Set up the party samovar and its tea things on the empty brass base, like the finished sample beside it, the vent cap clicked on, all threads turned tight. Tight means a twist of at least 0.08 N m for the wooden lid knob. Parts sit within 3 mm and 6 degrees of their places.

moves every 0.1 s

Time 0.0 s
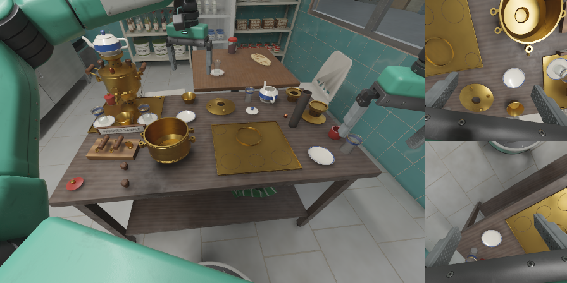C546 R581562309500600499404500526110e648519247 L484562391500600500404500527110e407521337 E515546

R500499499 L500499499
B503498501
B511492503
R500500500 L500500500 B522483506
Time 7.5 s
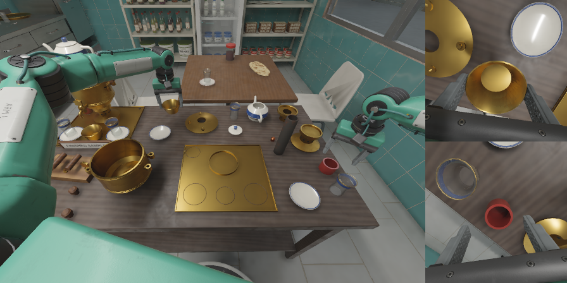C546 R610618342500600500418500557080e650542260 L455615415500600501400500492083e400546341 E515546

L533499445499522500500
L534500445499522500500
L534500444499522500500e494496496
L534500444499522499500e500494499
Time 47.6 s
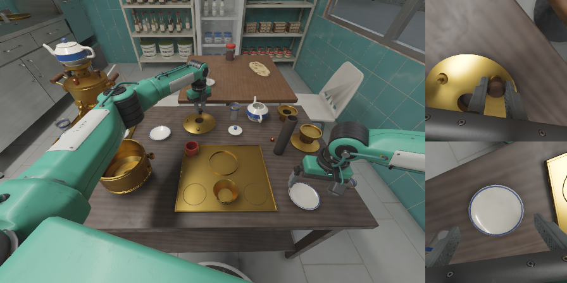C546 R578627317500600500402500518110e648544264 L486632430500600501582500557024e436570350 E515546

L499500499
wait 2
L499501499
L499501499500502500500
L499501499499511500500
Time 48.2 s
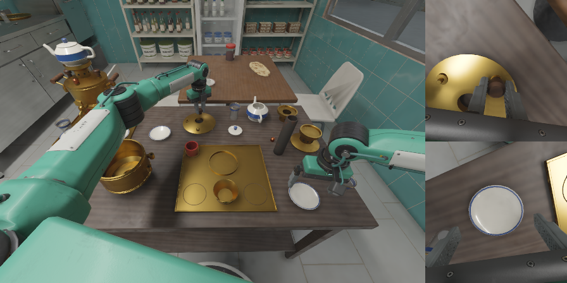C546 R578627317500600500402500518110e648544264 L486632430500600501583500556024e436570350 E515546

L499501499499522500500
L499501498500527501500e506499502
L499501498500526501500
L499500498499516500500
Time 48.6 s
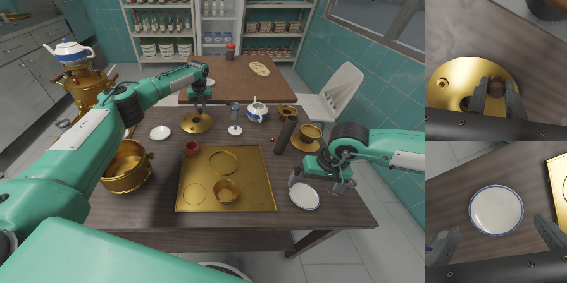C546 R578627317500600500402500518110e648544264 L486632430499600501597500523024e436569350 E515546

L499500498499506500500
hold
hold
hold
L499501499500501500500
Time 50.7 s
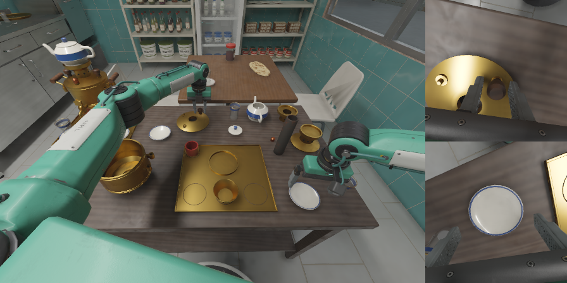C546 R578626317500600500402500518110e649544264 L486632430499600501599501512037e437569350 E515546

L500499498501443499500
L500499499501443500500e505500499
L499499499501442500500
L500498499501443500500
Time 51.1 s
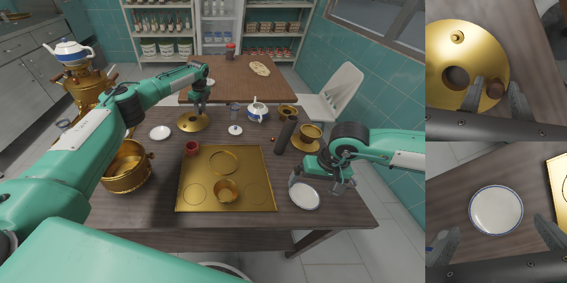C546 R578626317500600500402500518110e648544264 L486632430499600501554500584037e437570350 E515546

L499500498500443500500e506501499
L499499498500442499500
L499498499501443499500
L499499499501443500500
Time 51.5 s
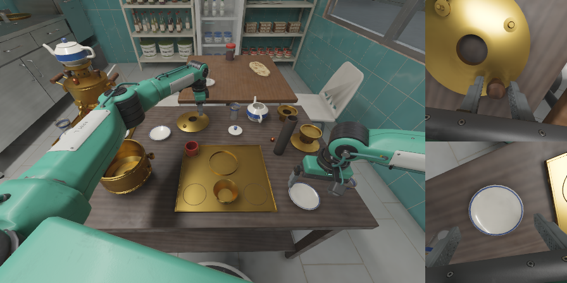C546 R578627317500600500402500518110e648544264 L486632430500600501470499596037e436570350 E515546

L500499499501447500475e505500500
L500499499500467500500
L499498499500488500500
L500498498
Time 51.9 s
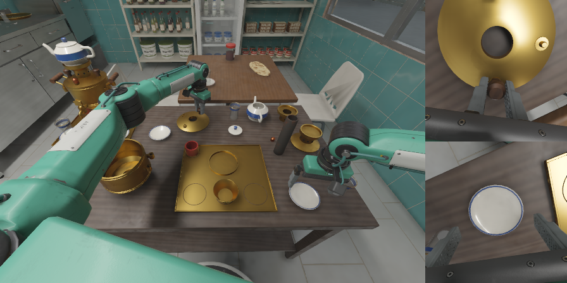C546 R578626317500600500402500518110e648544263 L486632430499600501427499569024e437570350 E515546

hold
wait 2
L499500498
L499501499500502500500
L499501499500512500500
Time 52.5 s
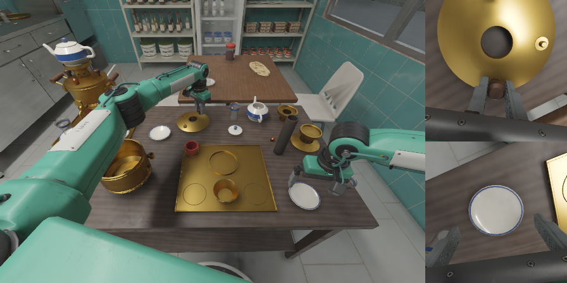C546 R578626317500600500402500518110e648544264 L486632430499600501430499571024e437570350 E515546

L500501499500522500500
L499501499500527500500
L499501499500529500500
L499501498500528500500
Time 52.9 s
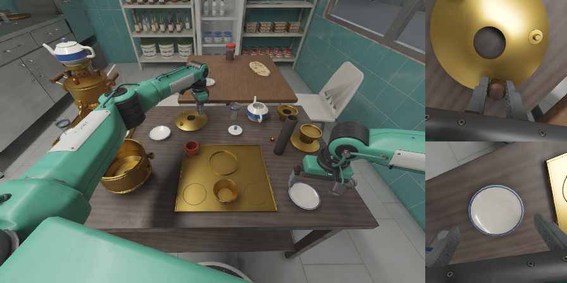C546 R578626317500600500402500518110e648544264 L486633430500600501463499593024e437571350 E515546

L499500498500528501500
L499500499499528501500e508497500
L499500499499528501500
L499499499500528500500
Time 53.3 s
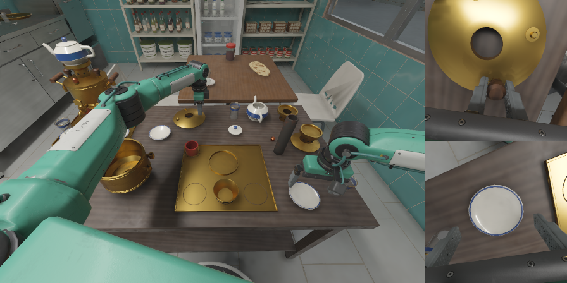C546 R578626317500600500402500518110e648544264 L486633430499600501504499600024e437569350 E515546

L499499499500527500500
L499499499500527500500
L500499498500526501500
L500499498500516501500
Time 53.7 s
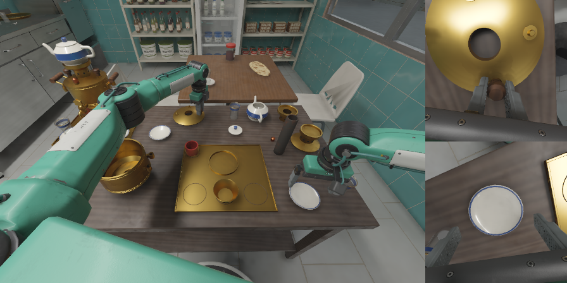C546 R578626317500600500402500518110e649544264 L486633430499600501541499591024e436570350 E515546

hold
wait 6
L499500499
L499500499500502500500
L499500499500512500500
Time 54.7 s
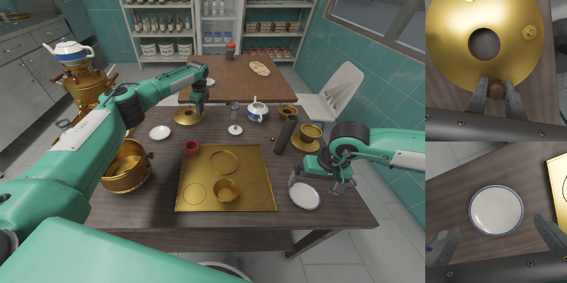C546 R578626317500600500402500518110e648544264 L486633430499600501546499589024e437570350 E515546

L499500499499522500500
L500500499499527500500
L500500499500528500500e505498500
L500500498500528500500
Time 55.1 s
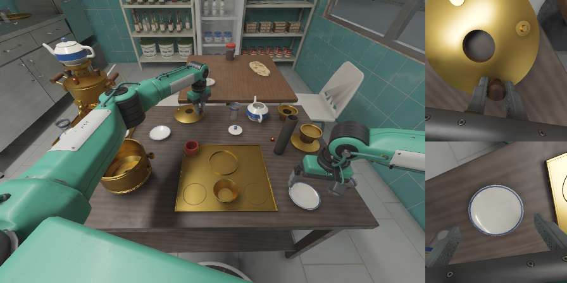C546 R578626317500600500402500518110e649544264 L486633430500600500577500564024e437570350 E515546

L499499498500528500500
L500499499500528501500
L499499499500527501500
L500499499500527500500
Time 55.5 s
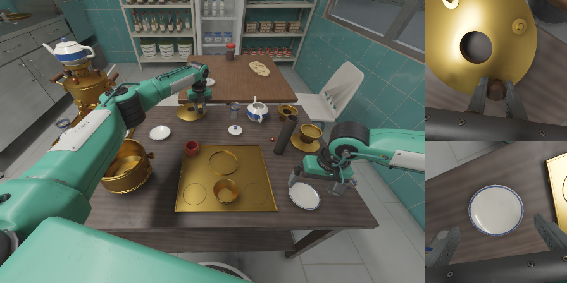C546 R578626317500600500402500518110e648544264 L486633430500600500596500527024e437570350 E515546

L499499499500527500500
L499499499500527501500
L500499498500526501500e505496500
L500499498500516500500
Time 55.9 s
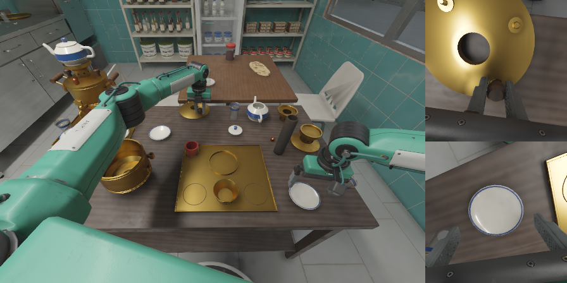C546 R578626317500600500402500518110e649544264 L486633430499600500599501489024e437569350 E515546

L500499499500506500500
hold
hold
L500498499501496500500
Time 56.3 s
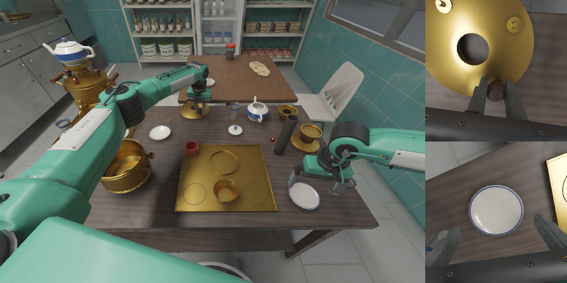C546 R578626317500600500402500518110e649544264 L486633430499600500599501488024e437569350 E515546

L500496499501493500500
L499493499500492500500
L499491499501492500500
L499491499501493500500
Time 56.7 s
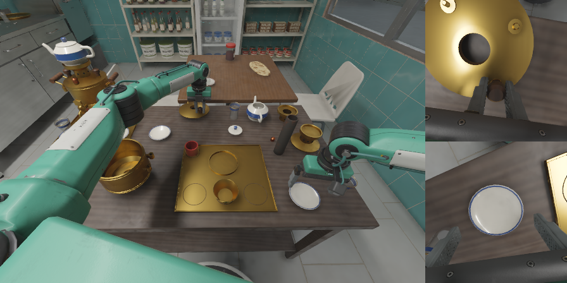C546 R578626317500600500402500518110e648544263 L486632429500600500600500499024e436568350 E515546

L499493499501495500500
L499495499
hold
hold
hold
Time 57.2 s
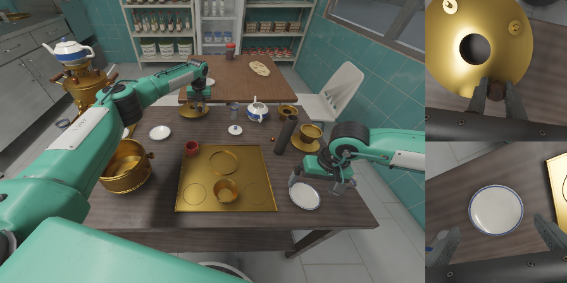C546 R578626317500600500402500518110e649544263 L486631429500600500600500502024e436568350 E515546

L500496499500493501500
L500493499500484501500
L500490499501471500500
L499489499502460500500
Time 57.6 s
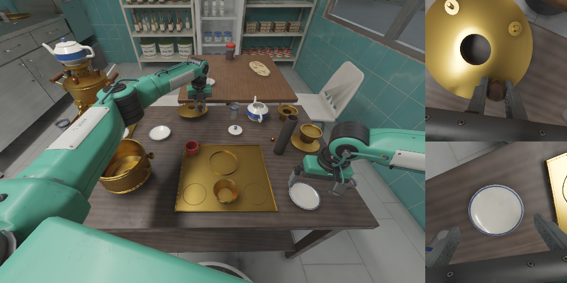C546 R578626317500600500402500518110e648544263 L486629430500600500596500527024e436567350 E515546

L499492498501454501500
L499496498501451501500e506500500
L500499498501450500500e505499501
L499499498501450500500
